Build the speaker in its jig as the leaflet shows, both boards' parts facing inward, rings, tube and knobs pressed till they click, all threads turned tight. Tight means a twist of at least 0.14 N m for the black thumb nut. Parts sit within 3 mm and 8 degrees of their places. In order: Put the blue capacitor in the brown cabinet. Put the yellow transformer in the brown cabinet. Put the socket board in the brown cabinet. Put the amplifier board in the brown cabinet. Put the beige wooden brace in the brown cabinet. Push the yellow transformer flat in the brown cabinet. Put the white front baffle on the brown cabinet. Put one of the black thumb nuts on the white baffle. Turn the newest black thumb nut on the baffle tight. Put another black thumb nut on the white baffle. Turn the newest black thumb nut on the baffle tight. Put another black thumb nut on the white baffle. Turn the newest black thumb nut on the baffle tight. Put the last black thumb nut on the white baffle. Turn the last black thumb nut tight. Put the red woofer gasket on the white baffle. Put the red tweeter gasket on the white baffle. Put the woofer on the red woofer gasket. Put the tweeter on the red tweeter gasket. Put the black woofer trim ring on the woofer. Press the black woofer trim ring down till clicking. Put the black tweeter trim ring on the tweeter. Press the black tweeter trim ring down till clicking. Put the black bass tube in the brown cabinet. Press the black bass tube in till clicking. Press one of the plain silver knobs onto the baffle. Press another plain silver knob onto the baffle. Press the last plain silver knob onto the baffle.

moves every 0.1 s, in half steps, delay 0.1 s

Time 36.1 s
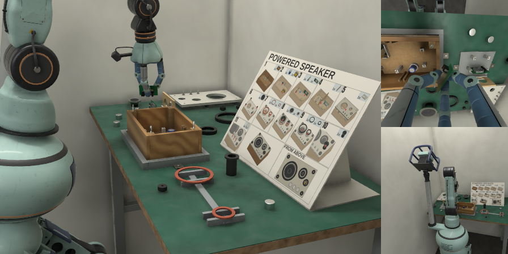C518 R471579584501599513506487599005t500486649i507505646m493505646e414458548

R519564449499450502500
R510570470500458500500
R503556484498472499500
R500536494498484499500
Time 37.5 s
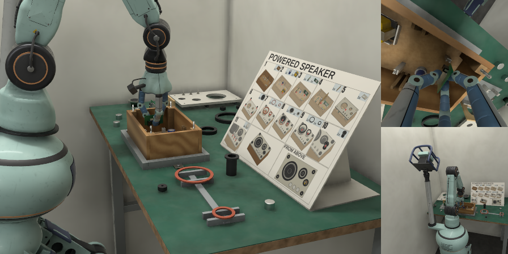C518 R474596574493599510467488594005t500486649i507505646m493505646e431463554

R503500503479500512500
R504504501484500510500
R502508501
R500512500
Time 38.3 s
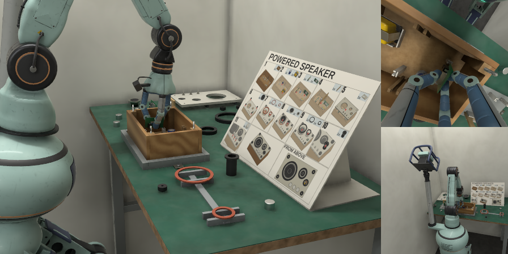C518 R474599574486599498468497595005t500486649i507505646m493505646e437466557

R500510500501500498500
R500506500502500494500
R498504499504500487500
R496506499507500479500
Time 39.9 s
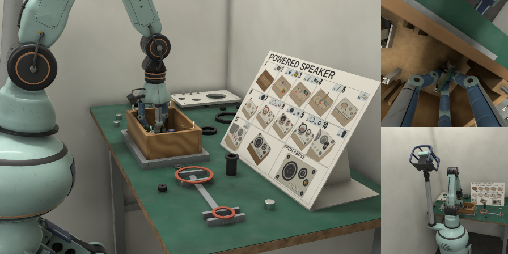C518 R474605574497600502467498594006t500486649i508506646m493506646e438466558

Rt500494499i506501500m494501500
Rt500494498i505501500m494502499
Rt500492500i502500500m497501500
Rt500494501
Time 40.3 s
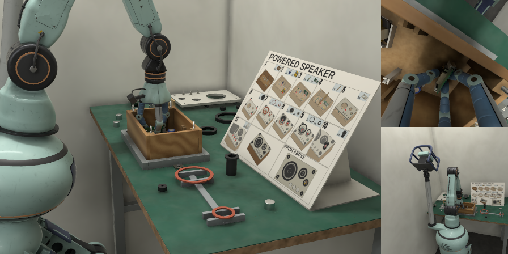C518 R474605574497600502467497594019t500478647i513507646m487508645e438466558

Ri501501501m499500502
Ri501502502m500499502
Rm501498501
Rt500501500m502498500
Ri499501501m503497499
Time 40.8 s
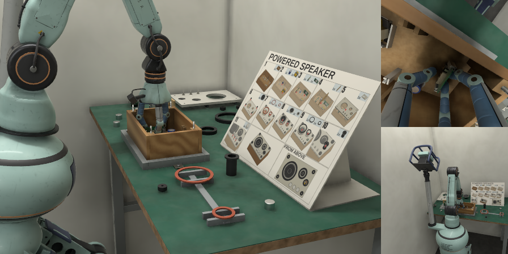C518 R474605574497600502467497594023t500473648i513509647m486509647e438466558

Ri498499499m503498498
R500498500m501499498
R500484500i500499499m499500500
R500466500500502500500t500498500i502501500m497502501
R501434503498512499500t500496500i506503501m494503502
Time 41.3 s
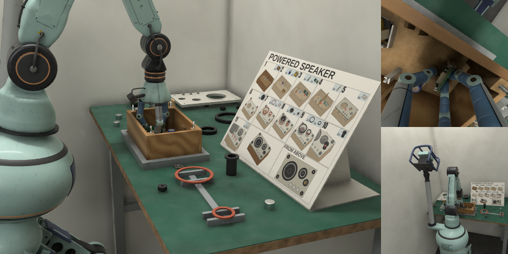C518 R474604574497600502467497594020t500474648i512508647m488507645e436465557

R499410510497526497500t500498499i509505500m492505501
R495410534495542496500t500503499i507503500
R495424559495554496500m496502500
R497448579494562494500t500504499
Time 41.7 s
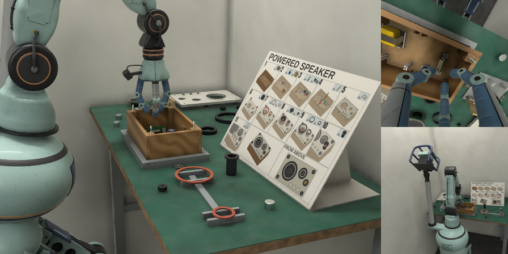C518 R474587577500600500486500599032t500472648i519512647m481511647e422460552

R496468589494566492500
R493484592496566492500
R493492592499568491500
R493500592499568489500
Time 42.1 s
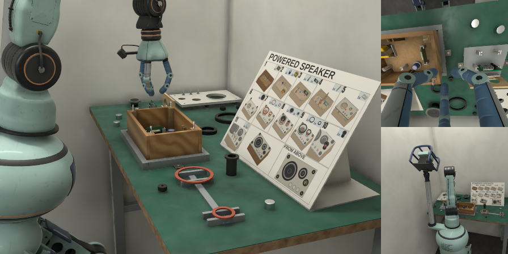C518 R473579595504600494533504594031t500476647i521512647m480512647e421460554

R493504592499566489500
R494510595501564490500
R494520595502564488500
R494536582502556488500
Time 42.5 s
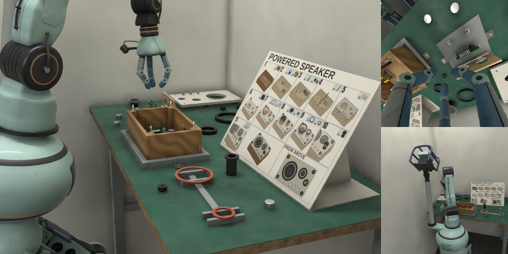C518 R472579615509599490574500567031t500476647i521512647m480512647e427464566

R496550564501546490500
R496546537502532492500
R498534514504518495500
R499518502503508499500
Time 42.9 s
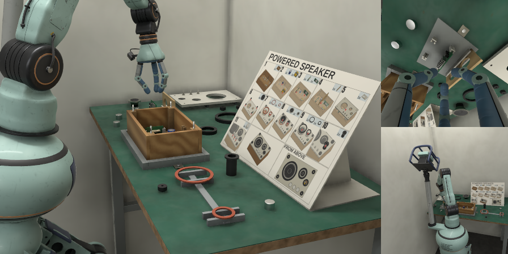C518 R471588629512598486592494538031t500476647i521512647m480512647e432470579

hold
hold
hold
hold
Rt500492500i494497500m505497500
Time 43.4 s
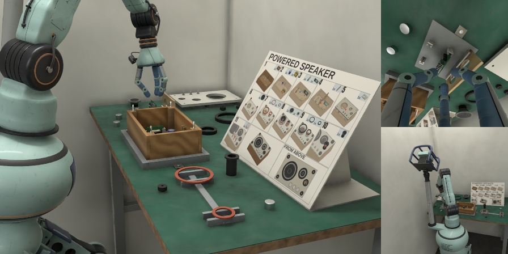C518 R471591630512598487594493534031t500476647i521512647m480512647e433471580

hold
hold
hold
hold
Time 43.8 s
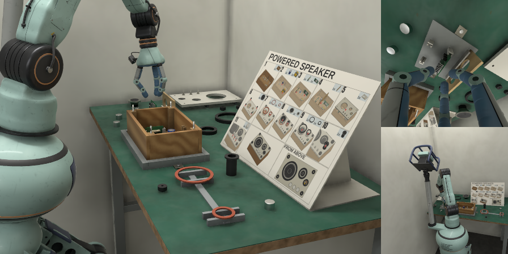C518 R471591630512598487594493534028t500468647i515509647m485509647e433471580

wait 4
R500520500
R500538500498500499500
R500546500
R500540500
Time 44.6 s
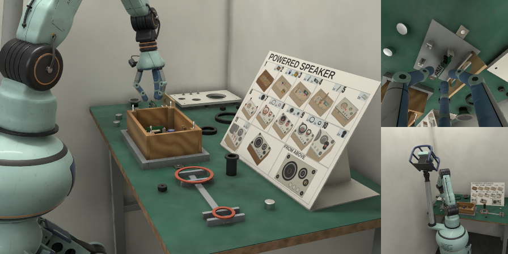C518 R471596630513598486594493535028t500468647i515509647m485509647e435474584

R501524498
R500508500
hold
hold
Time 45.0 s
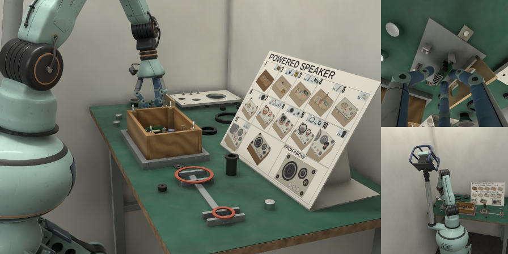C518 R471600630513598486594493535028t500468647i515509647m485509647e436475586

R500500500
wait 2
Rt500505502i495497500m505497500
Rt500506502
Rt500506502
Rt500508501i495497500m505497500
Rt500509500
